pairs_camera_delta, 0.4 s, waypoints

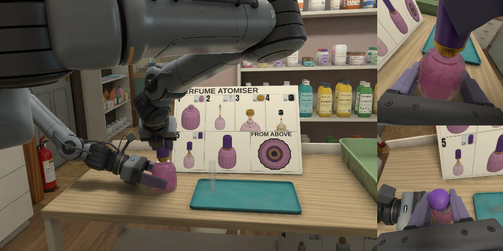R -75 54 957, 5 46 89, 100 -3 -4, 37. L -68 155 981, 95 29 -4, -12 25 -96, 75. Base. Camera 420, -4 -97 -24

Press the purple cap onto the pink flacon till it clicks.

R: position x=+0 y=+13 z=+3 grip=-10 | L: position x=+0 y=+0 z=+0 grip=-10 | base forward=+0 left=+0 turn_left=+0.0
